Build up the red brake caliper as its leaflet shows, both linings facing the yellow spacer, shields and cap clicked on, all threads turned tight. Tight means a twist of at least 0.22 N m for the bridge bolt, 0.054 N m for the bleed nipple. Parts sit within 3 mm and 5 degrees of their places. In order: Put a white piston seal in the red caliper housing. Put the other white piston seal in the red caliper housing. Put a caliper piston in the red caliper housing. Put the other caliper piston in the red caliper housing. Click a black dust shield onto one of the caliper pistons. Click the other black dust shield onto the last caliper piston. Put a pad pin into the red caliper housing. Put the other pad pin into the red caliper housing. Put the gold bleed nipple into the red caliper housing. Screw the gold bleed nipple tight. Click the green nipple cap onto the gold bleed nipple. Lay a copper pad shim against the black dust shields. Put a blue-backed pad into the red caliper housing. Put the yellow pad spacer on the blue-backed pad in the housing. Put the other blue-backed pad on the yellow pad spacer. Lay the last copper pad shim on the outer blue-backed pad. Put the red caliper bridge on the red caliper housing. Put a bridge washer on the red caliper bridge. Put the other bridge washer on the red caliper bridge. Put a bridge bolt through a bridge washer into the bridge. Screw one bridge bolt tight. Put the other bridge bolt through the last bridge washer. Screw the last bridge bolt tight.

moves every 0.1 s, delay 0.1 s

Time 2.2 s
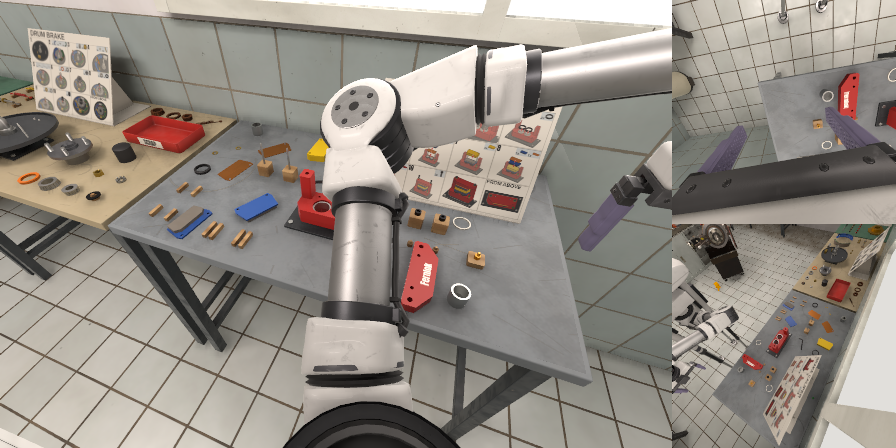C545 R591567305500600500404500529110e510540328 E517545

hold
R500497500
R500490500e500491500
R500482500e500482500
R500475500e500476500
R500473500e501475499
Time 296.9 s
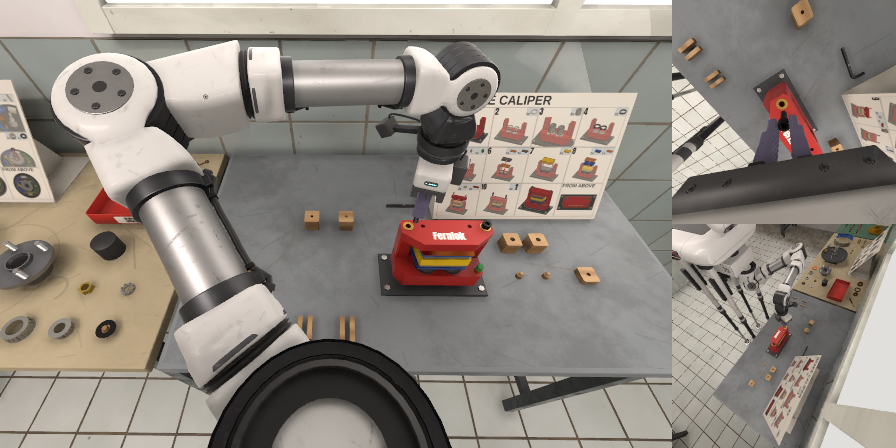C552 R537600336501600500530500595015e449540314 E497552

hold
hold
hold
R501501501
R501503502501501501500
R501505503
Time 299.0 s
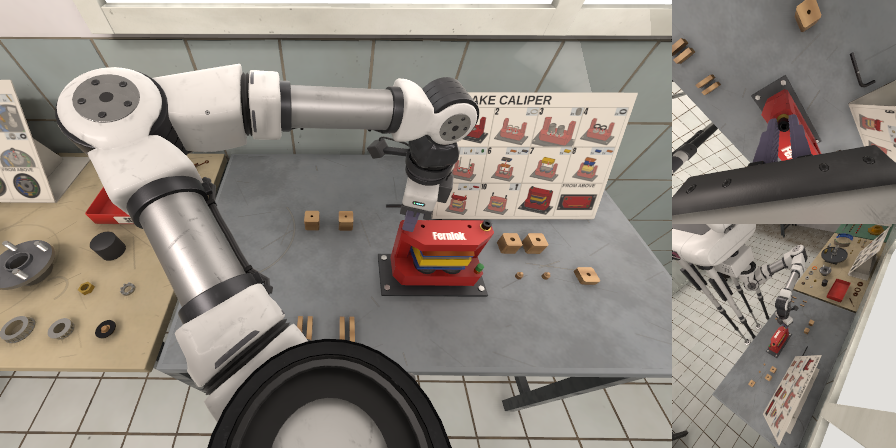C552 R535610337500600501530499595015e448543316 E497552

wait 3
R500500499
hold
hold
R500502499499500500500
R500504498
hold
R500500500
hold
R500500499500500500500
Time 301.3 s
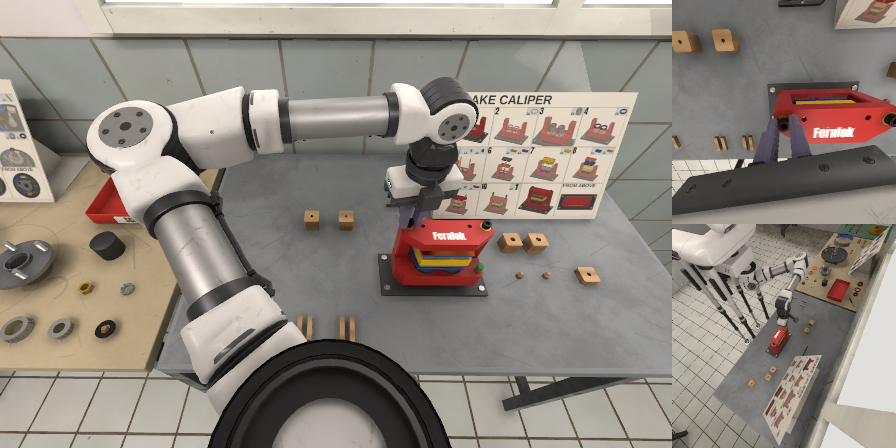C552 R535609337500600501598500519015e447554319 E497552

R499501498500563499500e500522504
R499501498500563500500
R499501498499563500500
R499501498499563500500
R499501498499562500500
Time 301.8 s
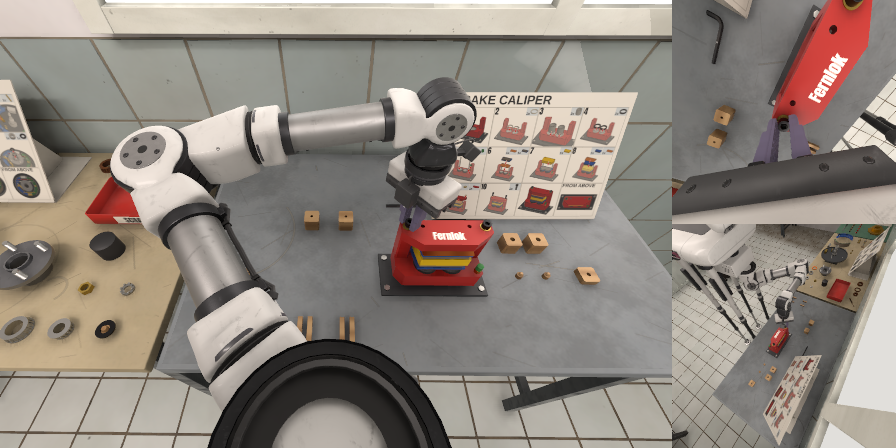C552 R535610337501600500554500416015e447563321 E497552

R499501499499562500500e500499500
R499501499499563500500
R499501499500563500500
R499501499500563500500e501498500
R499501499500562500500e500494499
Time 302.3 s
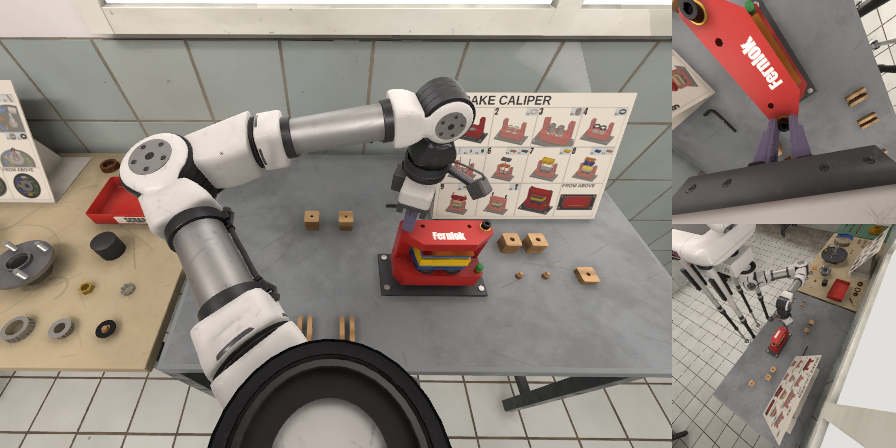C552 R535610337501600500451500413015e448566321 E497552

R499501499500562500500
R499501499500563500500e500500500
R499501499500563500500e500494499
R499501499500563500500
R500501499499562500500
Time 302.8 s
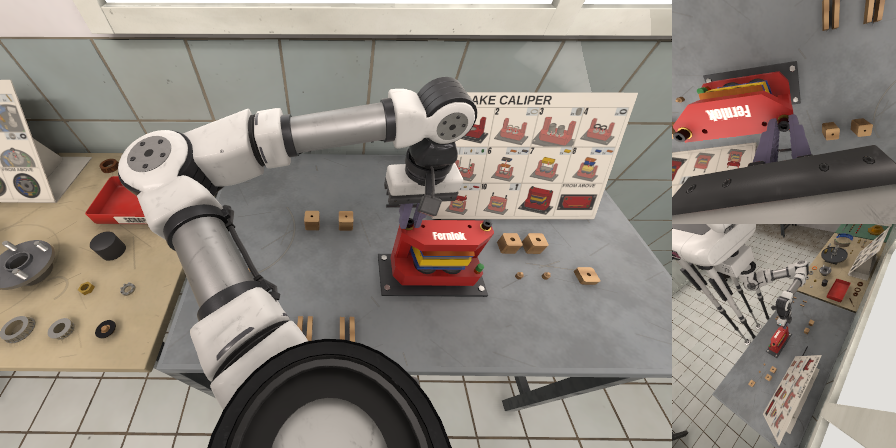C552 R535610337500600500400500503015e448564321 E497552

R500501499499562500500e500497500
R500501499500563500500
R500501499500559500500e499501500
R500501499500539500500
hold
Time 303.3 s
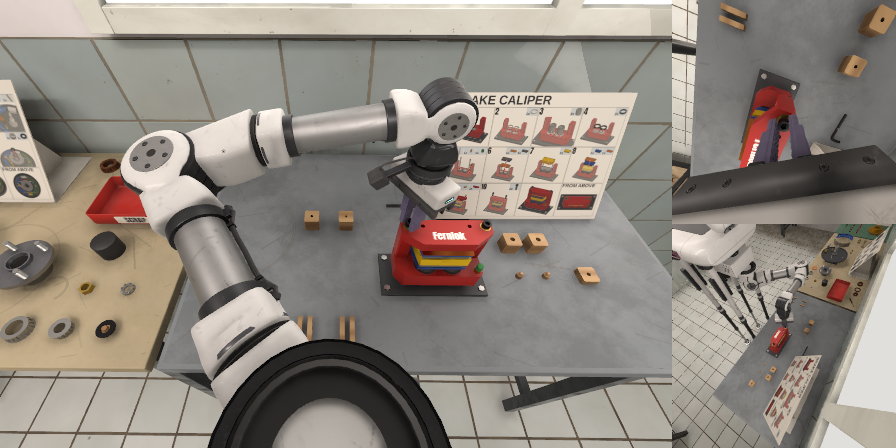C552 R535610337499600500455500589015e448565322 E497552

hold
hold
R500500500
hold
hold
hold
R500500500500500500510
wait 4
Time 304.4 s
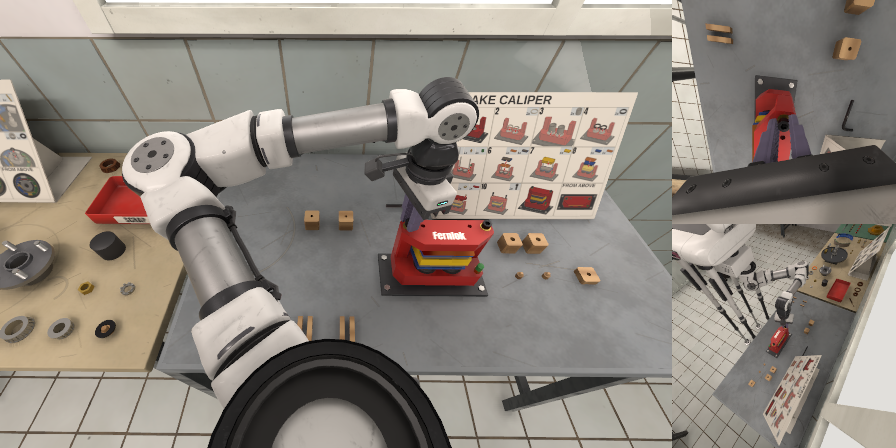C552 R535610337499600500467500594018e448565322 E497552

hold
R500500500500491500500
R500501500500468500500
R500501500500447500500
R499500500500438500500
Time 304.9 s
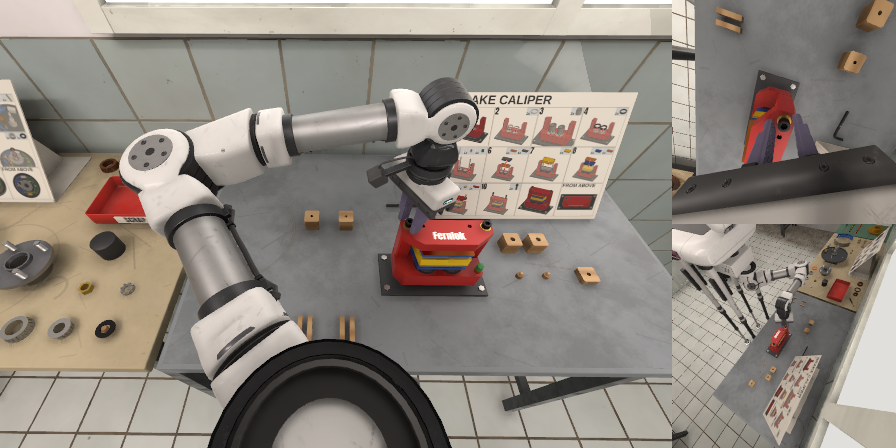C552 R535610337499600500442500582025e448564321 E497552

R499500500500436500500
R500500500500436500500
R500500500499436500500
R500500500499436500500
R500500500500436500500
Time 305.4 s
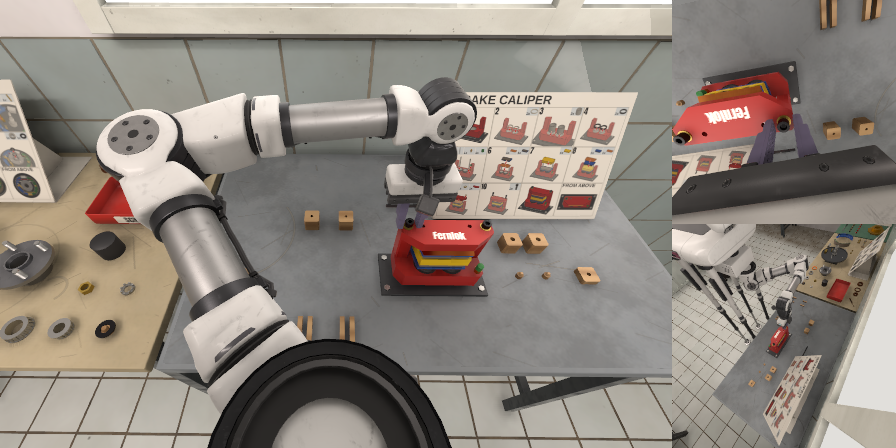C552 R535610337500600499401500484025e447556319 E497552

R500500500500437500500
R500500500500437500500
R500499500500436500500
R500500499500436501500e501490497
R500500500500436500500e500495498
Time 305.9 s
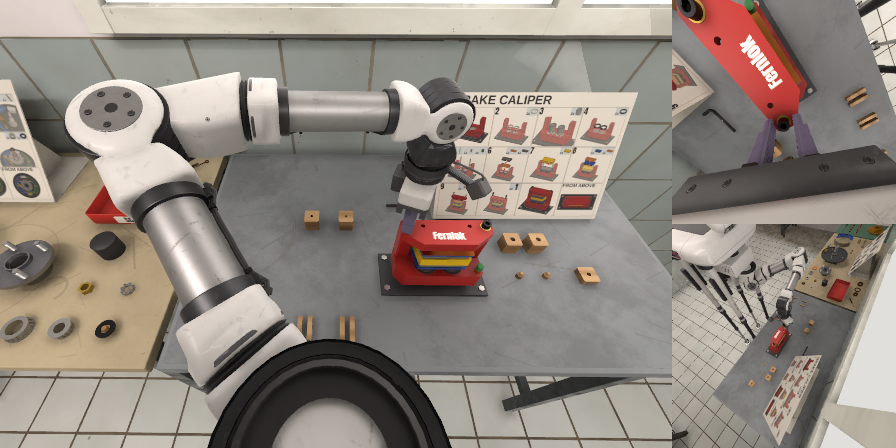C552 R535610337501600499461500408025e448546316 E497552

R500500500500436500500e499501500
R500500500500436500500e499499499
R500500500500436500500e500499499
R500500500500436500500e500501500
R500499500500436500500e500500500
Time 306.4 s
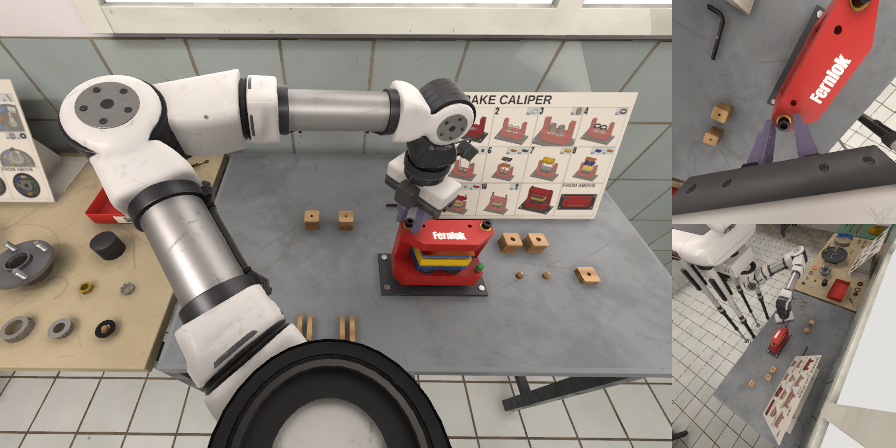C552 R535610337500600500574500433025e448545316 E497552

R501500500500437500500e501503502
R500500500500436501500e502496500
R500500500499436500500e501504502
R500500500500445500475
R500500500500469500500e501501501
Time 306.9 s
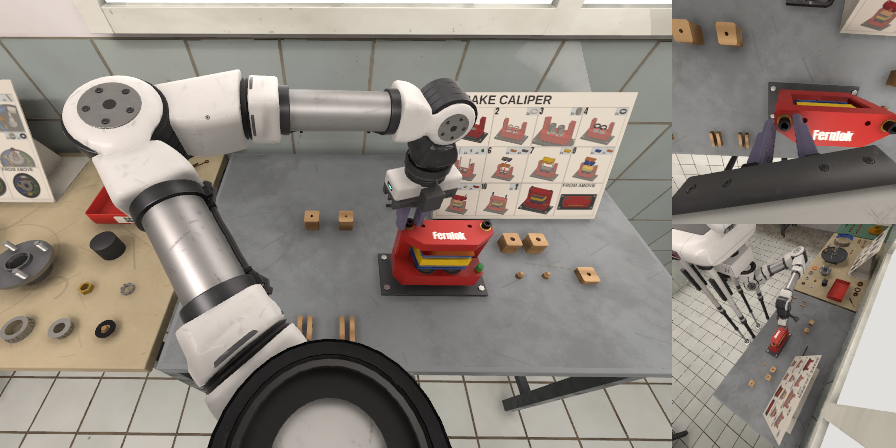C552 R535610337500600500596500527025e448545316 E497552

R500500500500489501500
hold
hold
hold
R499500500500510500500
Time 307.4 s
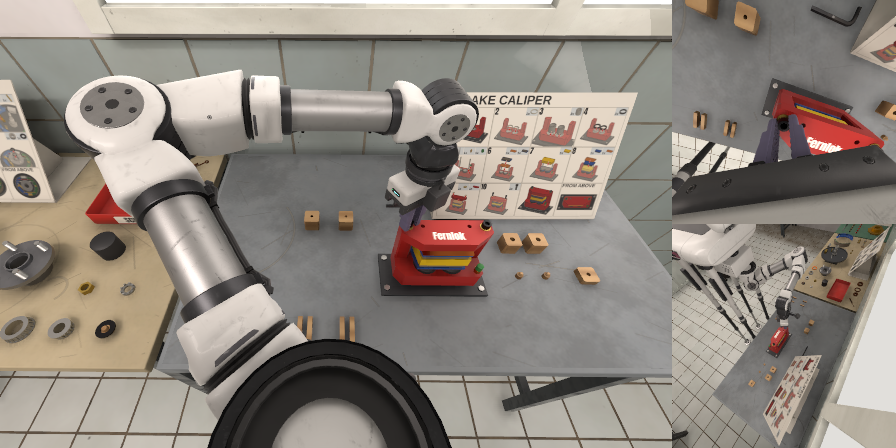C552 R535610337500600500585500553015e448545316 E497552

R499500500500533500500
R499500500500553499500
R499501500500562499500
R499501500500563499500
R499501500500564500500e498521505
